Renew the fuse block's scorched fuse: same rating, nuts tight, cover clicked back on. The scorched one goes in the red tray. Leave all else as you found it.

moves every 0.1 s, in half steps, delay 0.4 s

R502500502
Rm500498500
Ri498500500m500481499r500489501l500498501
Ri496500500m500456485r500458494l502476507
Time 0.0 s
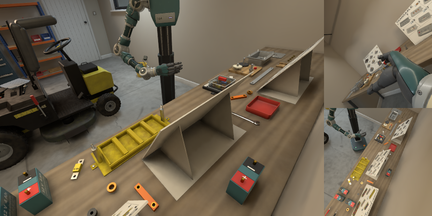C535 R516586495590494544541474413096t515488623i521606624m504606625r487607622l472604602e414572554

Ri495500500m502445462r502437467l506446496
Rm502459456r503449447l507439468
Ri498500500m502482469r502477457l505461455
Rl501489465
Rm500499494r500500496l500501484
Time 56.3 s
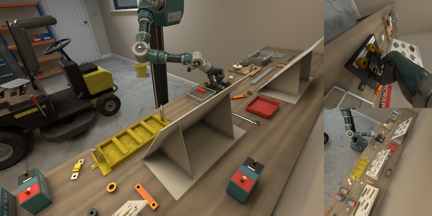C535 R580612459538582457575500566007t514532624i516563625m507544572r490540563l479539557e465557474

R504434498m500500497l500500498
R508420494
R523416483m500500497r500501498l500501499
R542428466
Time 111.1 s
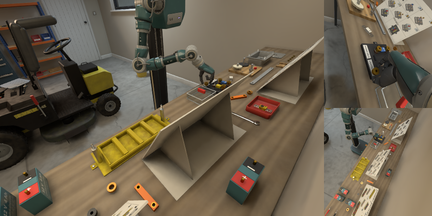C535 R563611469500600500600500494018t515523624i515570625m506543574r490540566l478539560e460580484

hold
Rt500505500i500496500
Rt500504500i500496500
Rt500504500i500496500
Rt501503499i501497499
Rt501509497i502491497m500500498r500500498l501501498
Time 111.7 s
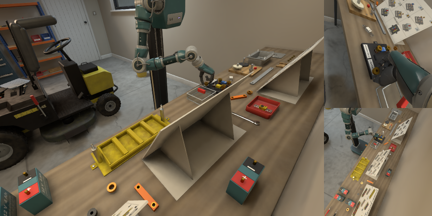C535 R563611469500600500600500494013t515527624i515567625m506543574r490540566l478539560e460580484

Rt501515495i502485495m500500497r500500497
R500490502t501516495i502485495m500500497l501500497
R500472502i502485496m500500497r500500497l501500497
R510458499m500500497r500500497
R527452492t502515496m500500497r500500497l500500498
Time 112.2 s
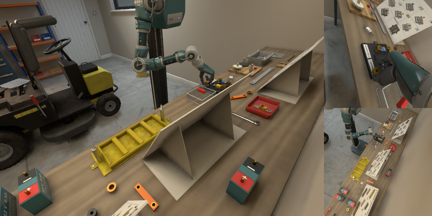C535 R563611469500600500600500494009t515530624i516565625m506543573r490540565l479539558e460580484

R545462485m500500497r500500497l500500498
R555480479
R547500481i502485495m500500497r500501497l500501498
R529512490
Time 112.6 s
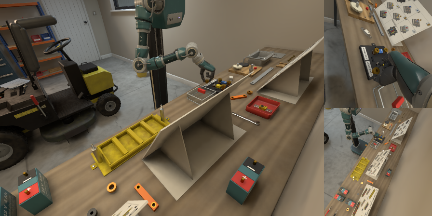C535 R564606468500600500600500494009t515530624i516565625m507543569r490540562l479539555e461579483

R510514499500500500500m500500497l500501498
hold
Rm500501498r500501499l500501499
hold
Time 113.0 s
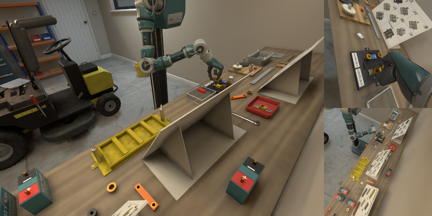C535 R574603464500600500600500494009t515530624i515565625m507544566r490540558l479540553e472579479

hold
R500500502m500501500r499501499
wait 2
R502500502
R504502502
